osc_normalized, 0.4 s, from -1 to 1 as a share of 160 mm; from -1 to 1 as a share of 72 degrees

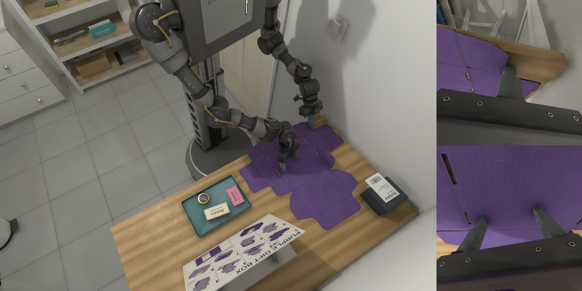R 511 47 757, 31 5 -95, -15 99 0, 85. L 424 298 757, 42 -6 -90, 15 99 1, 0. Base. Camera 778 -505 1851, -44 27 -86, 61 79 -6

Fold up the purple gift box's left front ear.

[0.000, 0.000, 0.000, 0.000, 0.000, 0.000, -0.54, -0.017, -0.101, 0.234, 0.000, 0.000, 0.000, 1.00, 0.000, 0.000, 0.000]
